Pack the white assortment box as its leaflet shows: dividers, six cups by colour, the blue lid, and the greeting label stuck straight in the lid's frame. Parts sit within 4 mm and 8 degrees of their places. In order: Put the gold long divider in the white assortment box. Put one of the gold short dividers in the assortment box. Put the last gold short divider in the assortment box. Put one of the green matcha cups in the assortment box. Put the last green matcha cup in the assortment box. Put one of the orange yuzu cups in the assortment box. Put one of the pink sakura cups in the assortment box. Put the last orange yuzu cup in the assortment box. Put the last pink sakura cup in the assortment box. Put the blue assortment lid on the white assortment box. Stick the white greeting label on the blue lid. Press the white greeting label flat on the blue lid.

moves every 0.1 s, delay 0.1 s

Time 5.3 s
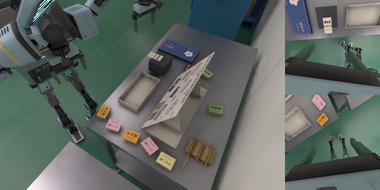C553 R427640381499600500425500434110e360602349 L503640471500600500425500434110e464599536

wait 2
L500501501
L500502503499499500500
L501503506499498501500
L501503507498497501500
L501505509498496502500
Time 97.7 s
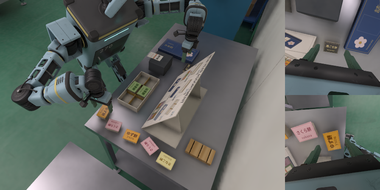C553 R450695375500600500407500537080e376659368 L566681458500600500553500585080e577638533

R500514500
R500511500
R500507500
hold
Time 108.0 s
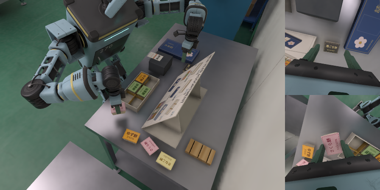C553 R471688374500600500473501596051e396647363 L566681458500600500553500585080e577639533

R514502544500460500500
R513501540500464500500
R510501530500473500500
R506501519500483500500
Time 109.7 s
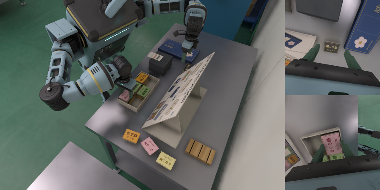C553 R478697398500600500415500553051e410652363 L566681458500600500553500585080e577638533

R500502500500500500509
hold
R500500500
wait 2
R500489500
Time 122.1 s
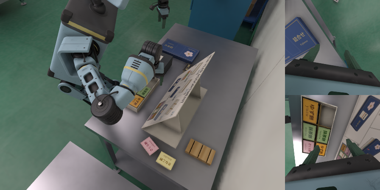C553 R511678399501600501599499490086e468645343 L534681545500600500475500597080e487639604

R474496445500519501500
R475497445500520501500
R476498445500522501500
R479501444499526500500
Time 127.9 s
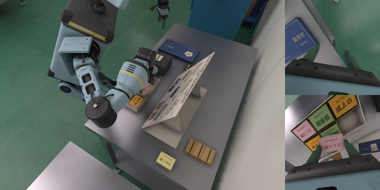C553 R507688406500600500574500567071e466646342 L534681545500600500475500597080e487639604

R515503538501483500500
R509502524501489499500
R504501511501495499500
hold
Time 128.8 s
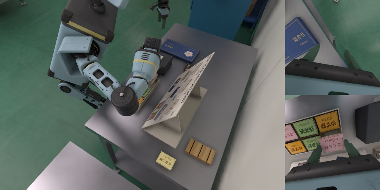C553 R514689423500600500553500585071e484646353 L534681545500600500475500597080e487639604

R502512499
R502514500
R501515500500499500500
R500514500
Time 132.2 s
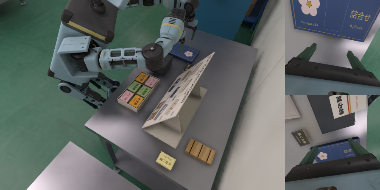C553 R549685479499600500417500555100e513640412 L575691522500600500417500556100e511642565

R507527509500500500500 L497510491500499500500e501502497
R506519510 L497508494
R505513508 L498504497
R503506504
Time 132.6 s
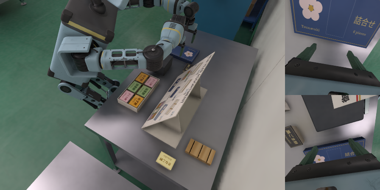C553 R551695483499600500416500555100e514646416 L575695519500600500416500554100e512643563

L499500499
hold
L500500500
hold
hold
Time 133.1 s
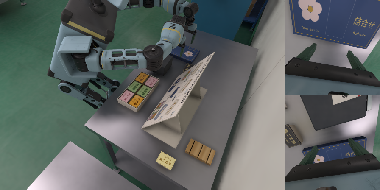C553 R552696483500600500416500555100e514646417 L575695519500600500416500554100e512643563

hold
R501503499 L500503499
R501506499 L500506498
R502511498 L501511497
R502514498 L501514497
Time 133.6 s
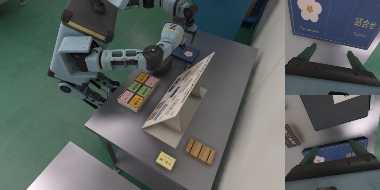C553 R552697483500600500416500555100e514647417 L575697518500600500416500554100e512644563

R502516498 L500516498500501500500
R502516499 L500514498
R501514501 L499511498
R501510502 L499509498
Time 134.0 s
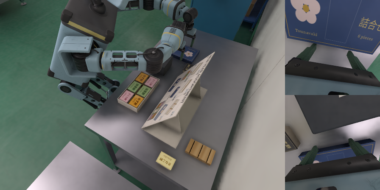C553 R553704482499600500416500555100e514650416 L575703517500600500416500555100e512647562

R502505503 L498505498
R502502504 L498501497
R502500503 L498500497
hold
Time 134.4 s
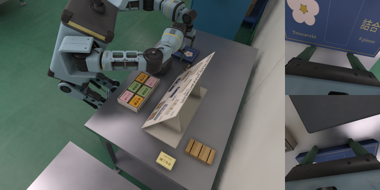C553 R554706483499600499416500555100e514652418 L574705517500600500416500554100e512649562

R501500502501500499500 L498500497500501500500
hold
hold
hold
R502496503 L498496496
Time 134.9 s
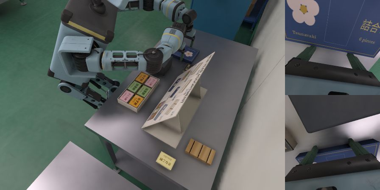C553 R554706483500600499417500555100e514652418 L574705517500600501416500554100e512649562

R502491503 L498492495
R502483503 L497484494
R502477503 L497478494e500485498
R502473503 L497474495e500483498
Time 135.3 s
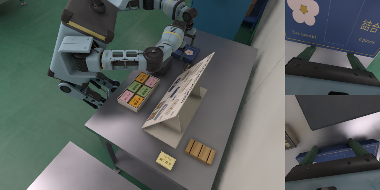C553 R554702483499600499416500555100e514650418 L574701516501600501416500554100e512647562

R502472503 L497473495
R501472503 L497474495
R502472503 L497473494
R501472503 L497473494
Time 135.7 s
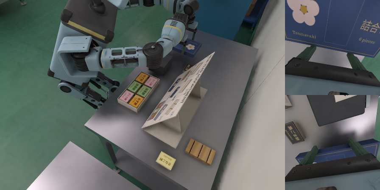C553 R554691484500600499416500555100e514644419 L574689517501600501416500554100e512641561

R501474503 L497475495
R502480503 L497482495
R502487503 L497488495
hold
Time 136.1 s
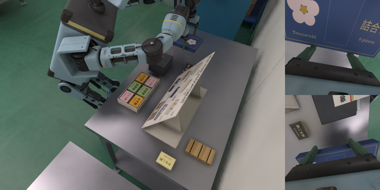C553 R554682484500600499416500555100e513639420 L574680517501600501416500554100e512636560

L497498495499501501500
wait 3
B499499500
B497498500
B496498499
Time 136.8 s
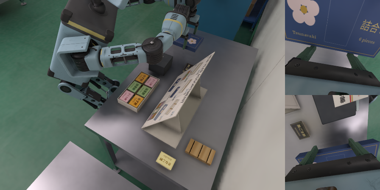C553 R554681483499600499416500555100e513638420 L574680516501600501416500554100e512636560

B495497499
B493496499
B492496500
B492495499
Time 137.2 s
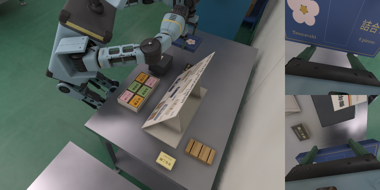C553 R552681482499600499416500555100e511638418 L572680515501600501416500554100e509636558

B492495499
R502499503 B491495499
B491495500
B491495499
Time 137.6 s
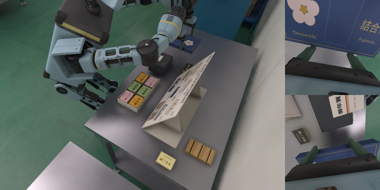C553 R548681479499600499417500555100e507638416 L568680512501600501416500554100e506636556

B492495499
B493495499
B494496500
B495497500
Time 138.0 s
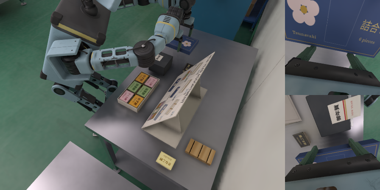C553 R544681477499600499417500555100e503638414 L565679510501600501416500555100e503636554

B496497500
B497498499
hold
hold
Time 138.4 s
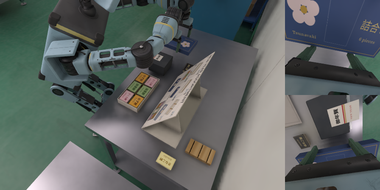C553 R543681476499600499417500555100e501638412 L563679508501600501416500555100e501636552

B498499500
B497498500
B496497500
B494497500
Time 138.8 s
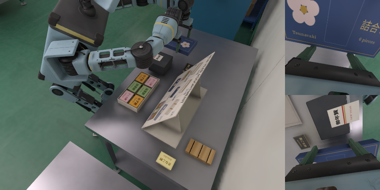C553 R542681475499600499417500555100e501638412 L563680508501600501416500555100e500636552

B493496500
B493496499
B492495499
B491495499
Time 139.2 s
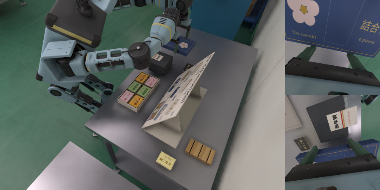C553 R539681474499600499417500555100e498638410 L560679506501600501416500555100e498636550

B491495499
B491495499
B491495499
B492495500
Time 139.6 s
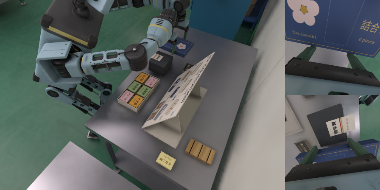C553 R535681471499600499417500556100e494638408 L556679504501600501417500555100e494636548

B493495500
B493495499
B494496499
B495497499
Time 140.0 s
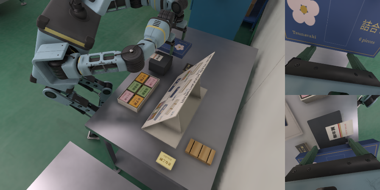C553 R532681469499600499417500556100e490638405 L553680501501600501417500555100e491636546

hold
B498499500
hold
hold
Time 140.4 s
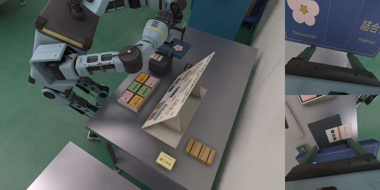C553 R530681468499600499417500556100e489638404 L551680500501600501417500555100e489636545

B498499500
B496498500
B494497499
B494496499
